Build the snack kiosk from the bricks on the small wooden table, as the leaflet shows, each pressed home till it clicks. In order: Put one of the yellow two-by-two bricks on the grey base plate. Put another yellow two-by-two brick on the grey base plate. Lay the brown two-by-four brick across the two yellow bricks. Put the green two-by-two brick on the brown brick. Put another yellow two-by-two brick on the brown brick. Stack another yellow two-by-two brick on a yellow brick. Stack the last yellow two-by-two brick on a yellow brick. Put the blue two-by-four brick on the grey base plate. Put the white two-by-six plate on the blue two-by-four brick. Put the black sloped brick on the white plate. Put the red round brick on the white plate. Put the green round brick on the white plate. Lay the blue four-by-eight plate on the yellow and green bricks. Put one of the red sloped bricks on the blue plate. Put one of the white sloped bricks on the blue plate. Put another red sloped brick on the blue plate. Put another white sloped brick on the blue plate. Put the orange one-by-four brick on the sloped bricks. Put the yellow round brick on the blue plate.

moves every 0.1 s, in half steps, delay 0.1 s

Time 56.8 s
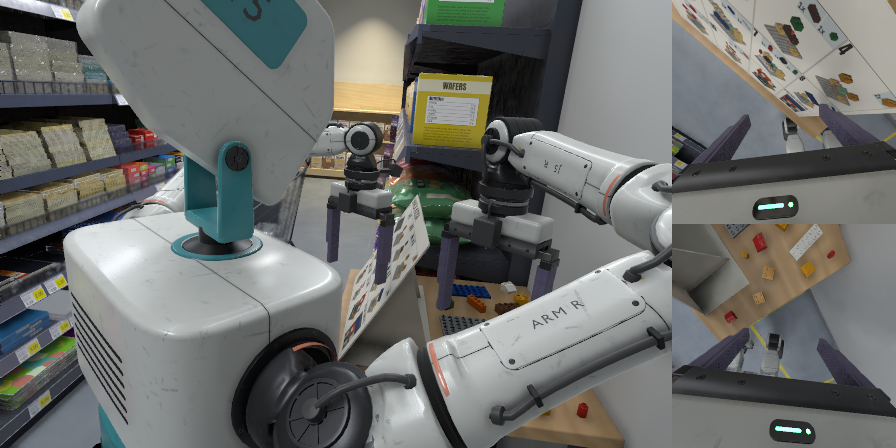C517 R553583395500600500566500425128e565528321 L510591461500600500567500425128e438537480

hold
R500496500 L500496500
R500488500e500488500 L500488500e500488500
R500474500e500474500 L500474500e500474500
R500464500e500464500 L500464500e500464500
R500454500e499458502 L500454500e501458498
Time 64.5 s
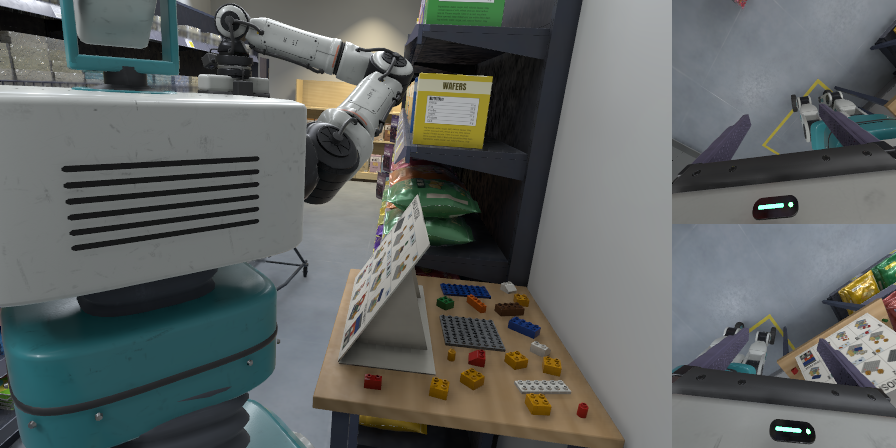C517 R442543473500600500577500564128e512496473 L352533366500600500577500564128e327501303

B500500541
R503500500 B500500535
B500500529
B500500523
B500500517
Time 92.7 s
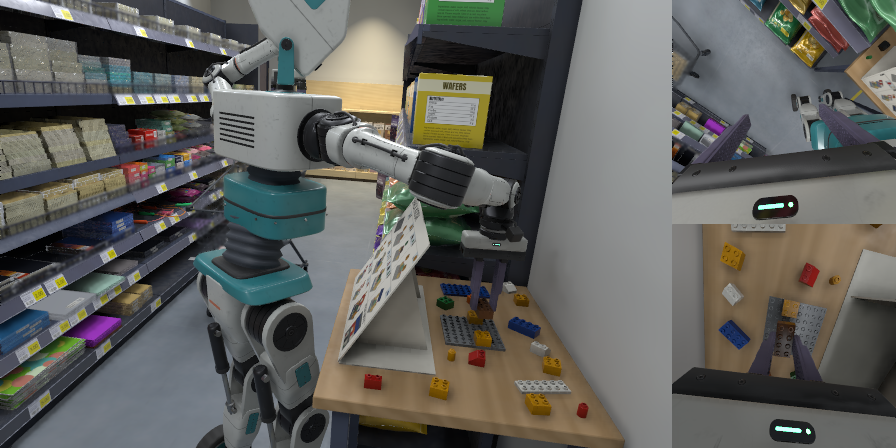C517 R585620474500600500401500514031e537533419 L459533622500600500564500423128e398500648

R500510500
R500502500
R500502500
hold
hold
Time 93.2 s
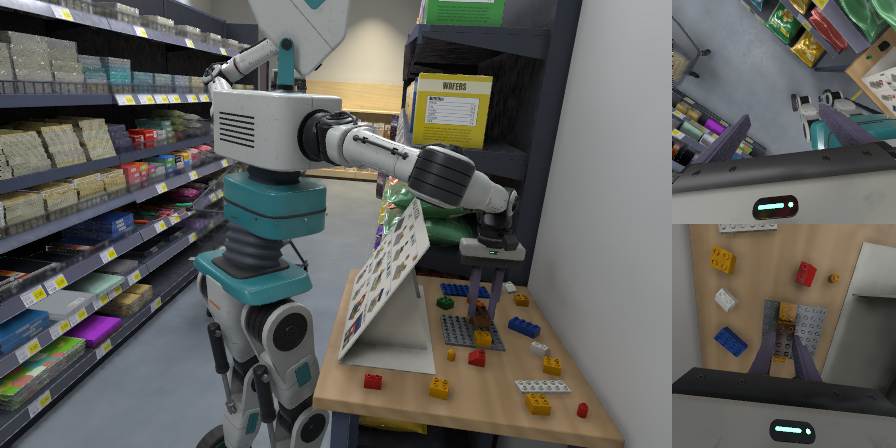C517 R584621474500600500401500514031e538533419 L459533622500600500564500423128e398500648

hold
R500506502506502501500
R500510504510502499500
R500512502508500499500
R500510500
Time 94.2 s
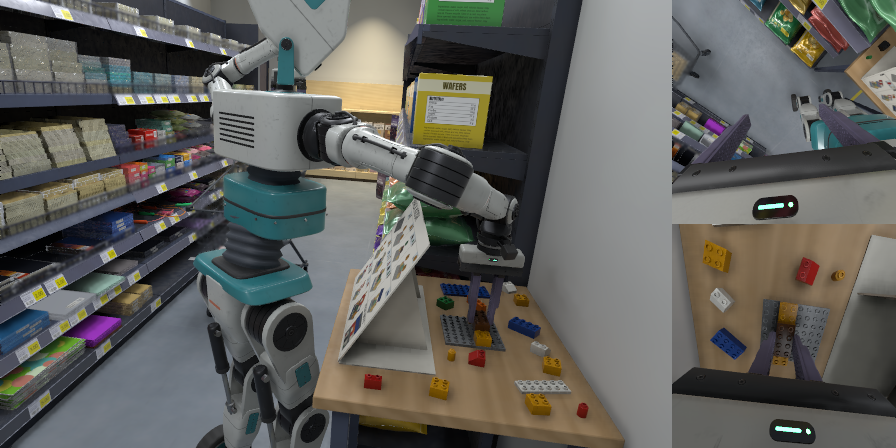C517 R584625475500600501401500514031e538532420 L459533622500600500564500423128e398500648

R502512500
R500508500
hold
hold
hold
R500504500
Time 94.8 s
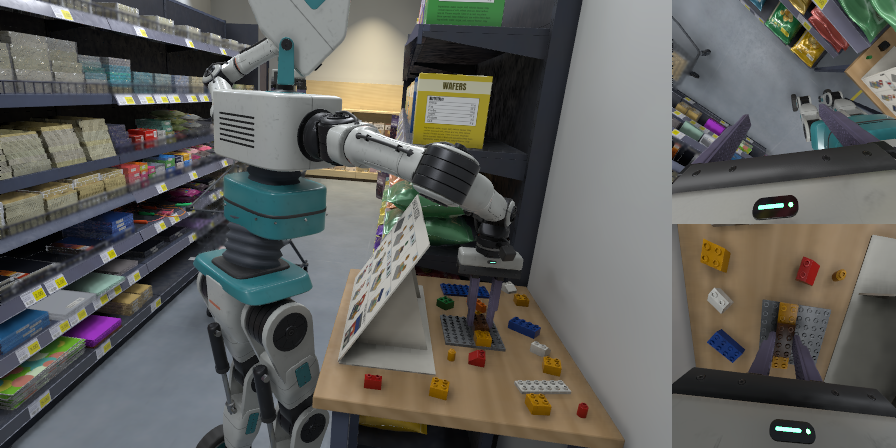C517 R584627474501600500401500515031e539532420 L459533622500600500564500423128e398500648

R500508502
R500512502
R500516500
hold
hold
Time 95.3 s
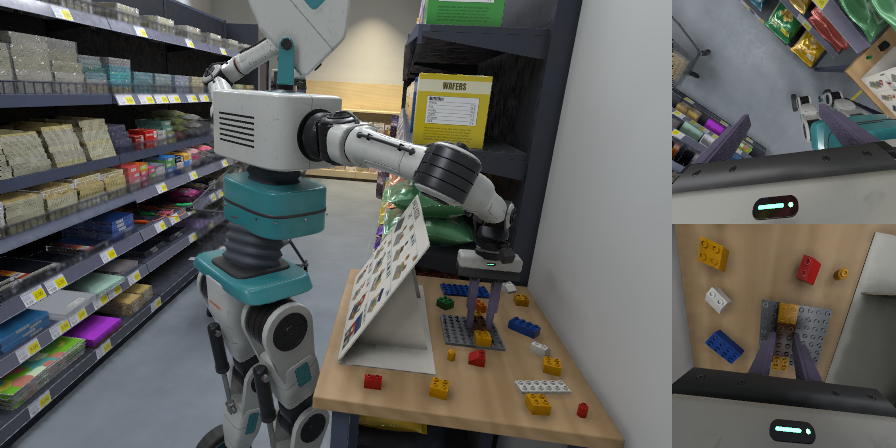C517 R584628475501600500401501515031e540532421 L459533622500600500564500423128e398500648

R500512500500500502500
hold
hold
R500520500
R500528500
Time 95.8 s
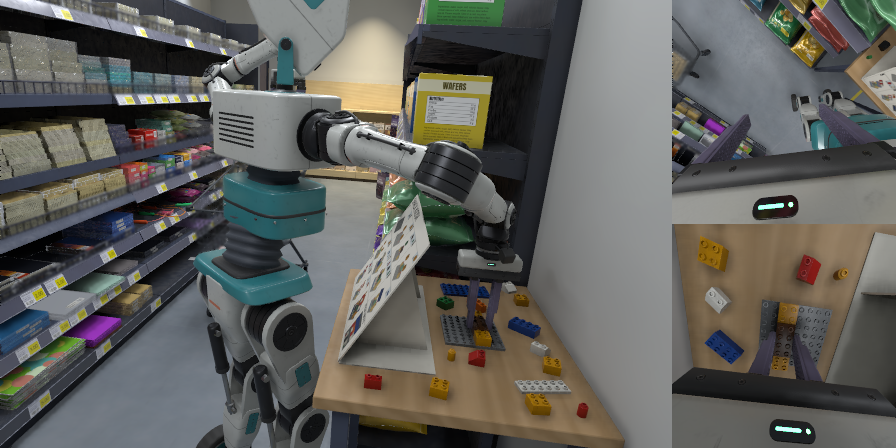C517 R584628475500600500401500515031e541532421 L459533622500600500564500423128e398500648

R500526500
hold
hold
R500512498
R500502498502500500510
R500500498502500500509
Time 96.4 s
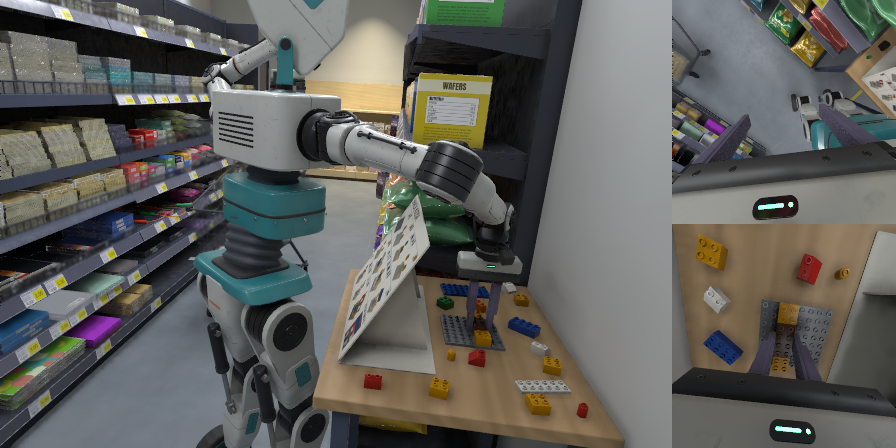C517 R584629475500600500401500514031e541532421 L459533622500600500564500423128e398500648

hold
hold
R500496502500500500510
R500478502
R500460504500498500500
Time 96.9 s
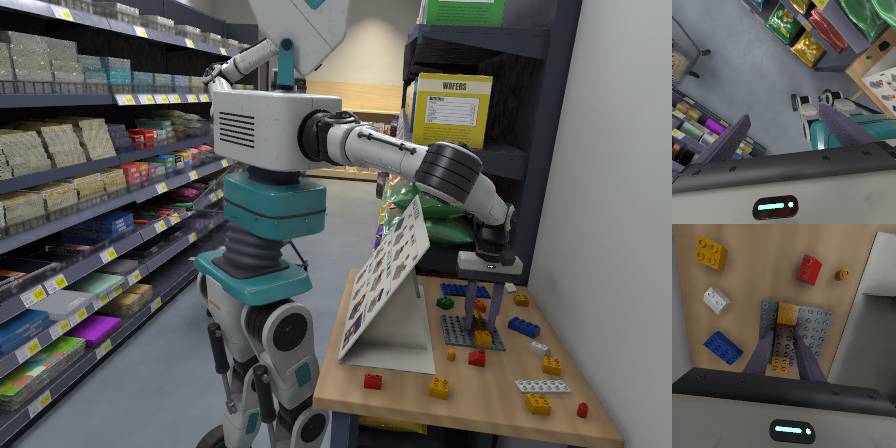C517 R584628475500600500401500514041e540532421 L459533622500600500564500423128e398500648

R495464511500486500500
R493478527500472500500
R486492549500460502500
R482502568500452502500
R477506580500450500500
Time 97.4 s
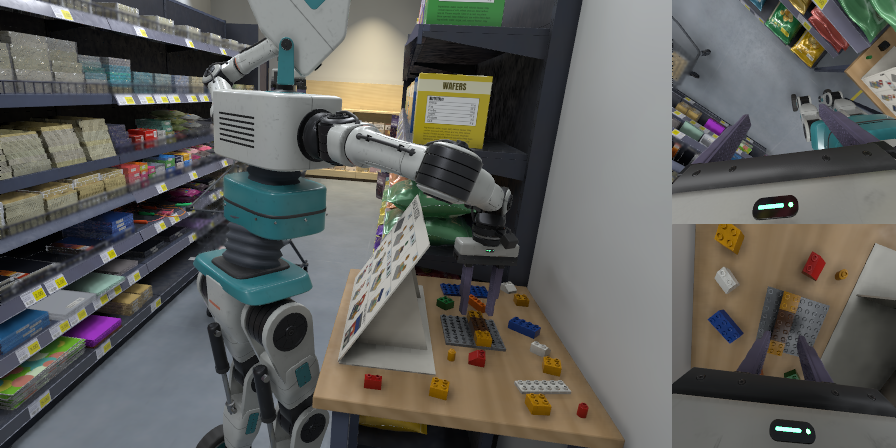C517 R582622483500600500400500491050e545530424 L459533622500600500564500423128e398500648

R472508583500452500500
R473508579500456500500
R474506571502460500500
R479506556502470500500
R486506537500480500500
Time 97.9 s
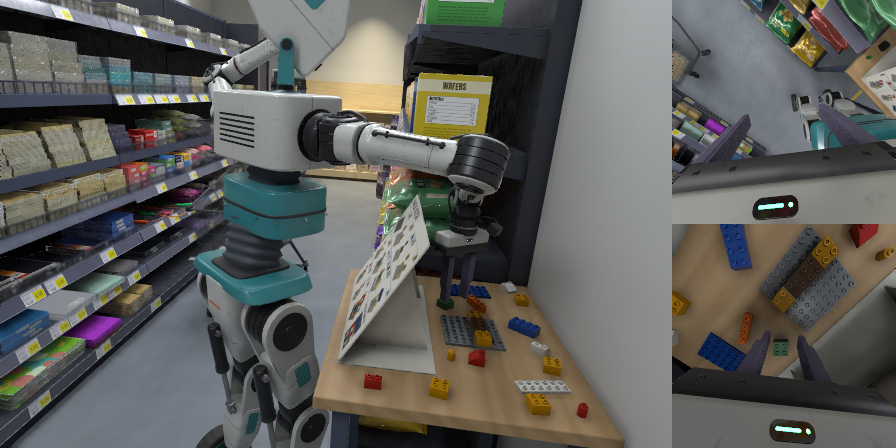C517 R575624505500600500414500449050e559529437 L459533622500600500564500423128e398500648

R492504517
R497500506502498500500
hold
hold
R500514500500498500500
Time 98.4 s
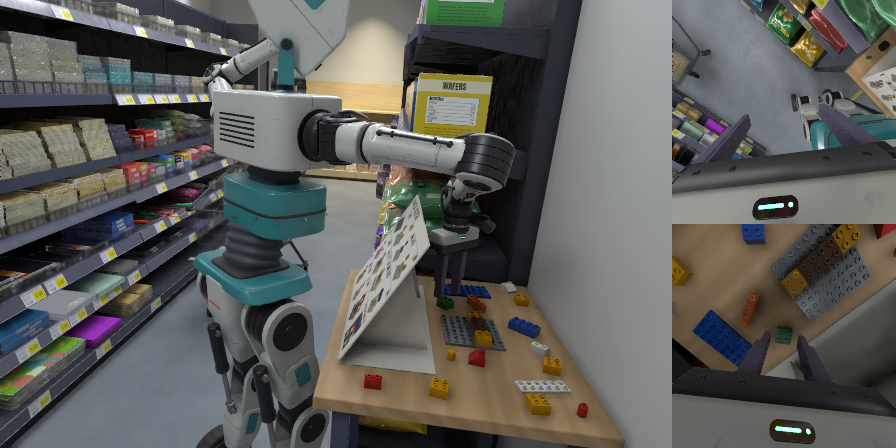C517 R574624507500600500416500445050e560529438 L459533622500600500564500423128e398500648

R500528502
R498530502
R498522500500500500460
R500512498500500500460
R500506500500500500460
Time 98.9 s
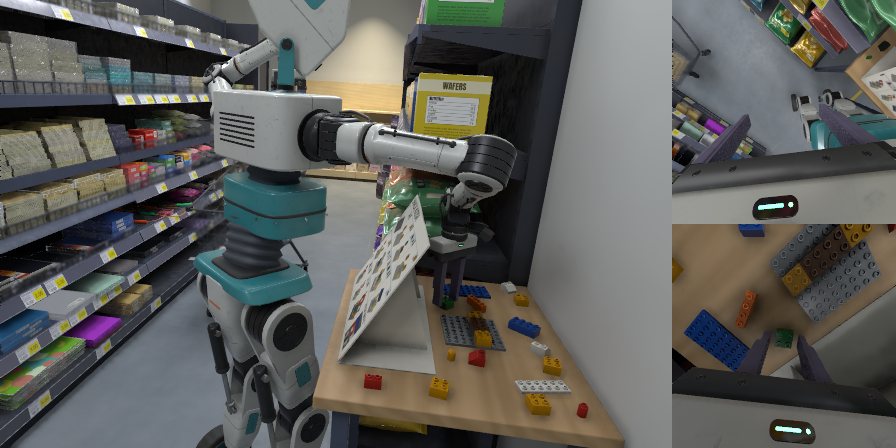C517 R574630507500600500417500444050e562530441 L459533622500600500564500423128e398500648

hold
R500500500500500500469
hold
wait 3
R500480498
R503460492500504500500
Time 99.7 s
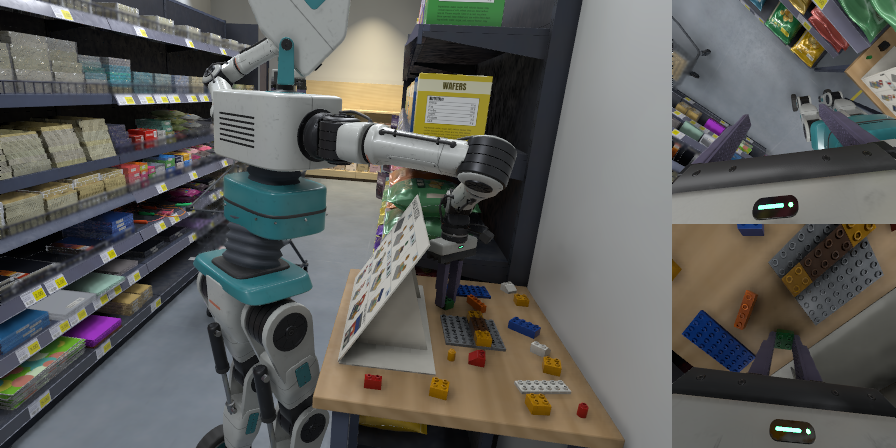C517 R574629507500600500417500444031e562530440 L459533622500600500564500423128e398500648

R509454475500516500500
R515456455500530500500
R522458436500542500500
R525462424500548500500
R527470421498552500500e437514452
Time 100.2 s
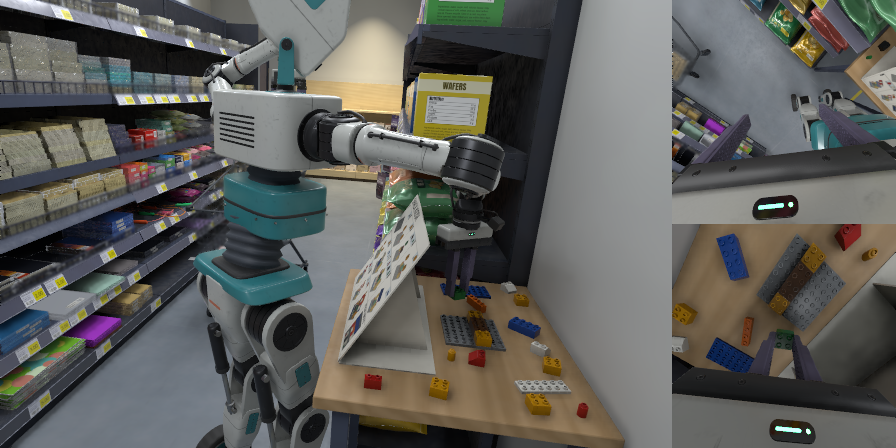C517 R578617494500600501404501472031e549529427 L459533622500600500564500423128e398500648

R527482421498552502500
R525500424498548502500
R522518432498544500500
R515530457498528498500
R506536481500512498500
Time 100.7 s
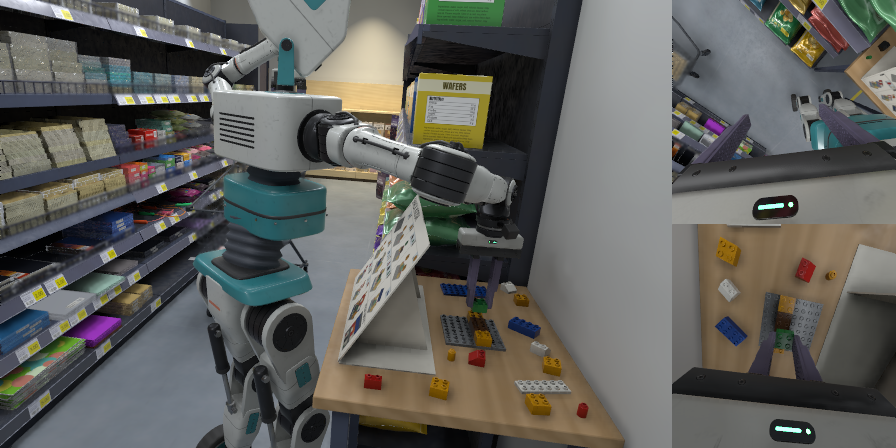C517 R584618476500600500401500513031e538532419 L459533622500600500564500423128e398500648

R503526494
R502512498
R500504500500500500500
hold
hold
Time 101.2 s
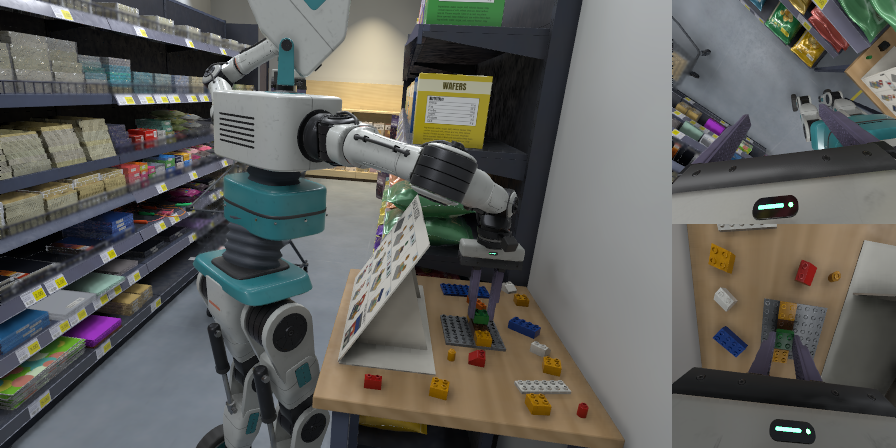C517 R584622475500600500401500514031e538532420 L459533622500600500564500423128e398500648

hold
R502504500
R502508500
R500512500
R500514500
hold
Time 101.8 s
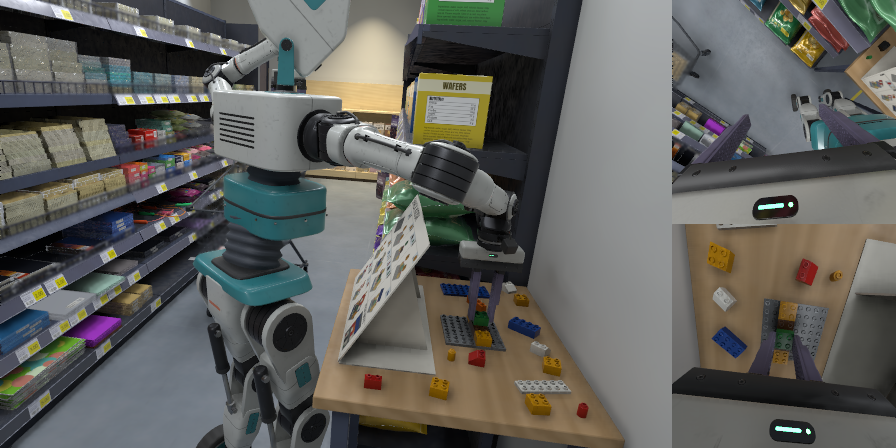C517 R585623475500600500401500514031e539531420 L459533622500600500564500423128e398500648

hold
hold
R500508500
R500502500
R498502500
R496502498
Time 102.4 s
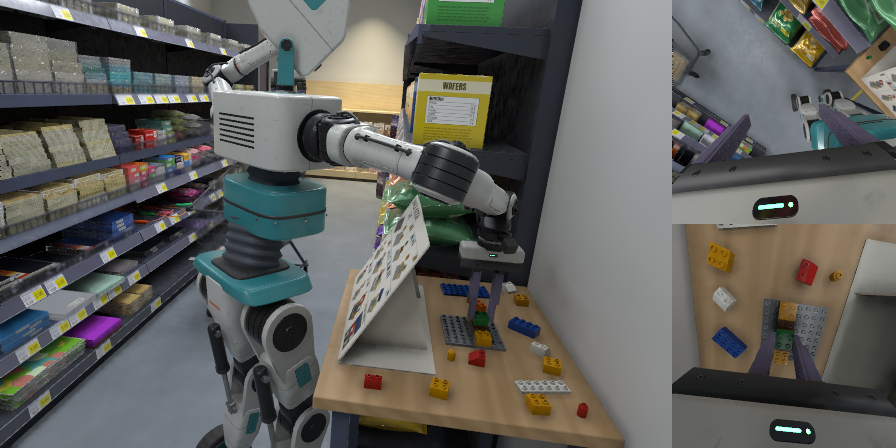C517 R585623475500600500401500514031e539531420 L459533622500600500564500423128e398500648

R500502498
hold
hold
hold
R500506502
R500510502
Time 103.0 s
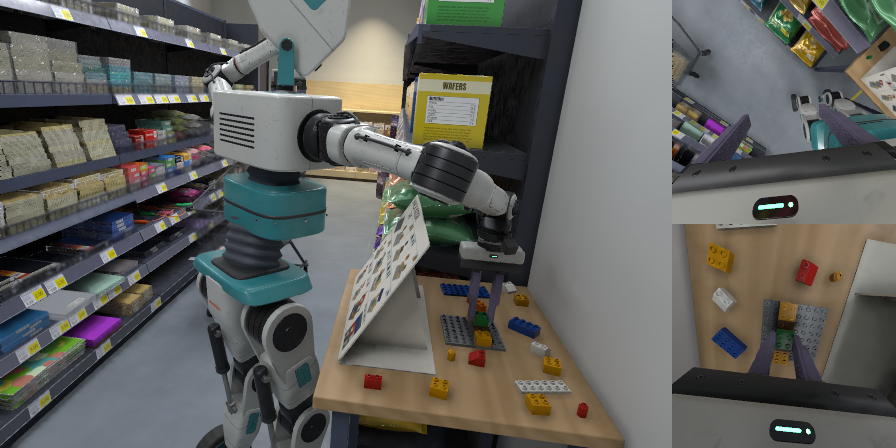C517 R585623475500600500401500514031e539531420 L459533622500600500564500423128e398500648

R500510500
hold
hold
hold
R500512500
R500516500
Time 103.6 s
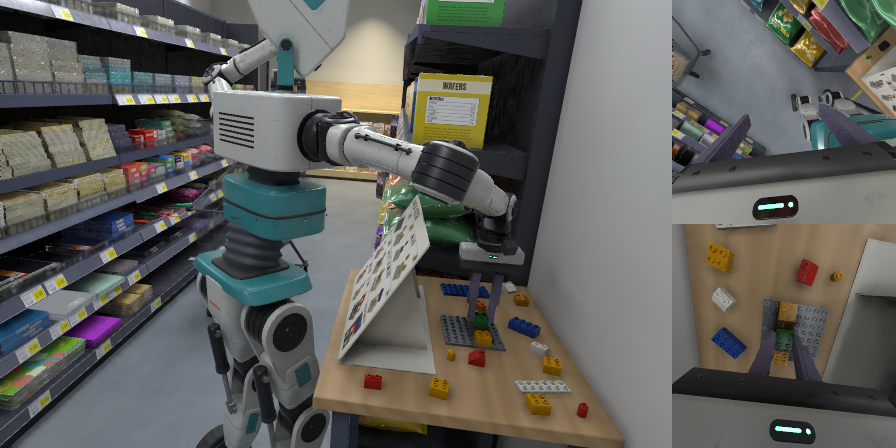C517 R585624475500600500401500514031e539531420 L459533622500600500564500423128e398500648

R500516500
hold
hold
R500508500
R500502500500500500510
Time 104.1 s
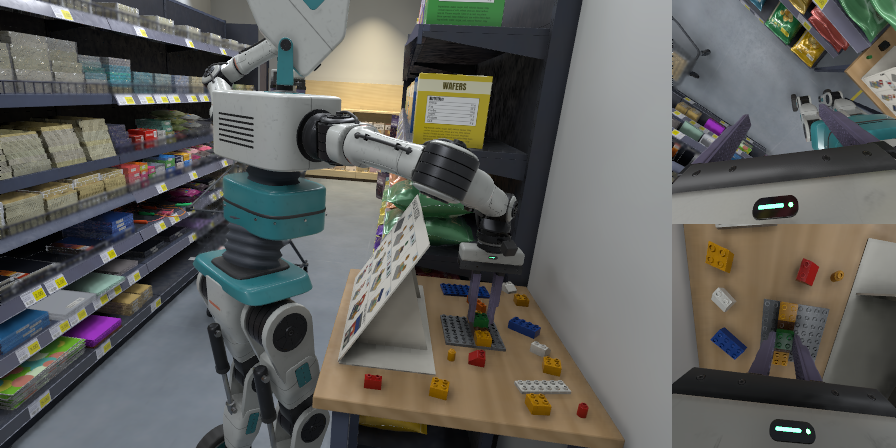C517 R585624475500600500401500514031e539531420 L459533622500600500564500423128e398500648

R500500500500500500509e496508500
hold
hold
hold
hold
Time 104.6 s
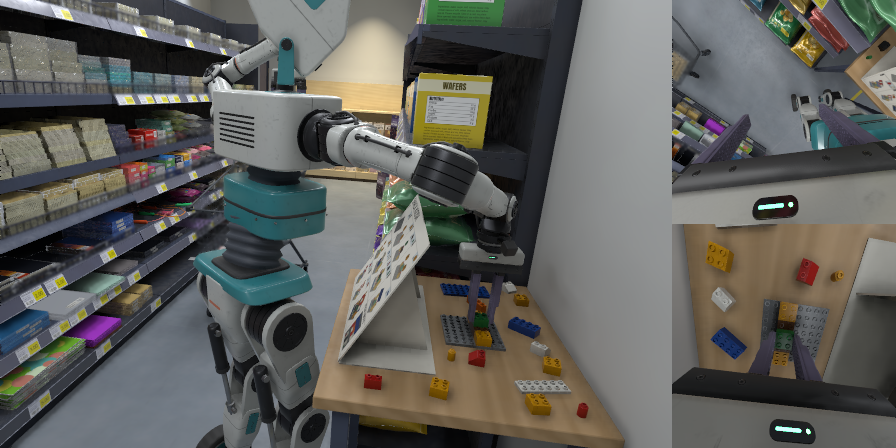C517 R585624475500600500401500514040e539532420 L459533622500600500564500423128e398500648

R500496500500500500510
R498476500
R500458498
R502456486500498500500
R504466466
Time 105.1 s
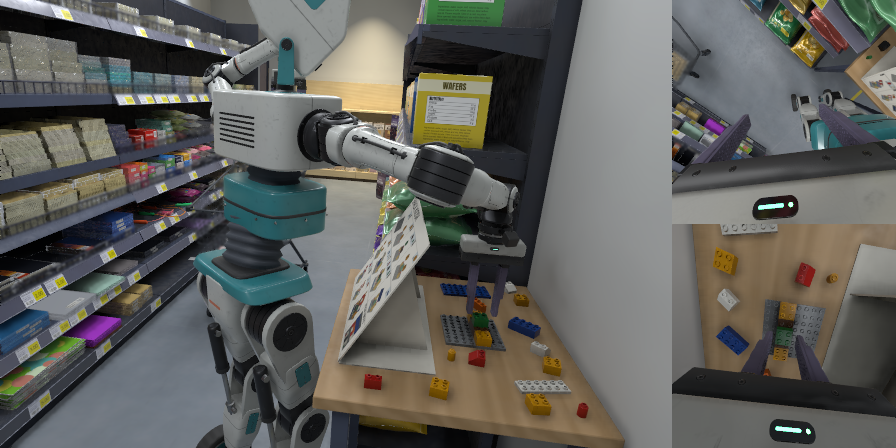C517 R585617473500600500401500514050e536533418 L459533622500600500564500423128e398500648

R505480436500496502500
R508492410500496502500e446514478
R510498394500496500500
R509502388500494500500
R509504388498494500500
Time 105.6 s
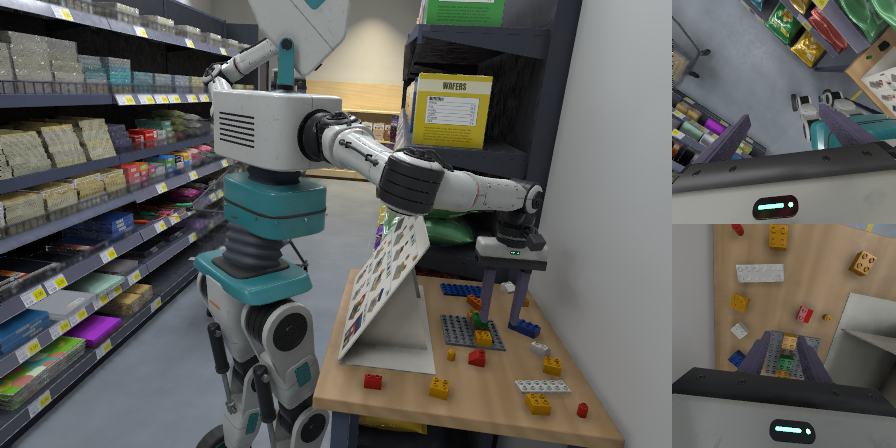C517 R587614449500600501400500509050e522535413 L459533622500600500564500423128e398500648

R511508391498494500500e469508492
R511510391498494500500
R511514391498494500500
R510522398498494500500e494504499
R508532414
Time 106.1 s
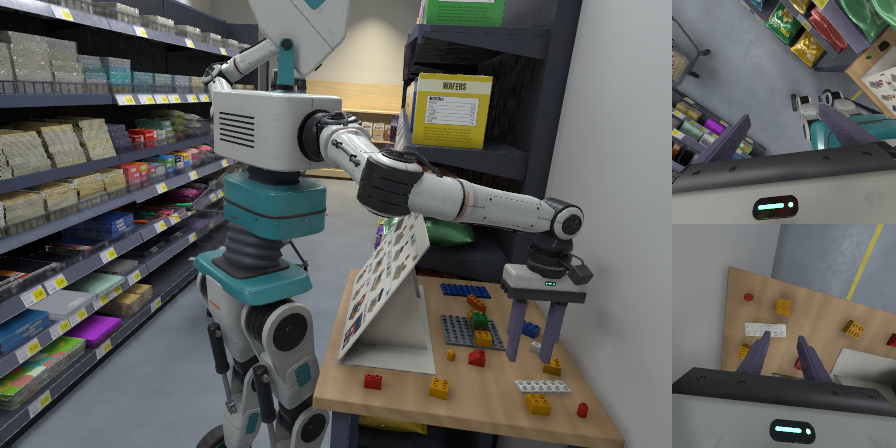C517 R590619417499600501400499504050e516536412 L459533622500600500564500423128e398500648

R506536446498498498500
R505534474
R503520492
hold
R500502500
